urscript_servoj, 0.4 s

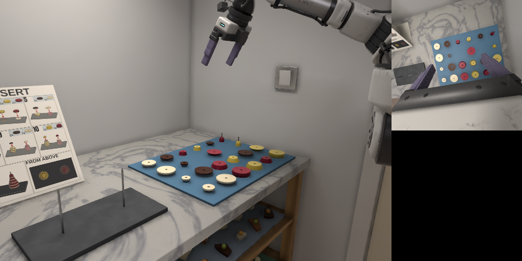R joints 74 115 -64 99 -74 85 30, 751 -118 343, 47 4 -88, 8 -100 -1, 110. Torso joints 622. Base. Camera 174 530 352, 70 -67 -25, -69 -72 2
servoj([1.2959, 1.9986, -1.1172, 1.7347, -1.2887, 1.4750, 0.5268])
rq_move(0)
set_torso([0.622])
set_base([0.000, 0.000, 0.0000])

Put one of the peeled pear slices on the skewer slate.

servoj([1.3170, 1.8982, -1.0999, 1.7636, -1.3650, 1.5058, 0.4974])
